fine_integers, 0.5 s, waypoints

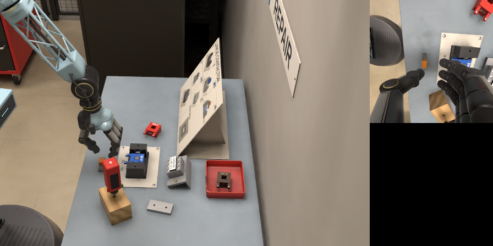R 554 85 95, 10 1 -100, 99 14 10, 34, tips 0 -29 176, 30 27 178, 0 28 178, -30 28 178. Base. Camera 998 -977 1186, -11 75 -66, 99 16 1
55374,8518,9540,20166,23207,1140,3361,0,-2862,17568,3034,2736,17799,0,2830,17783,-3034,2783,17805,0,0,0

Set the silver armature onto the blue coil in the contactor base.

53598,8228,6540,20273,23263,929,3271,0,-2975,17608,3034,2680,17846,0,2739,17831,-3034,2743,17853,0,0,2
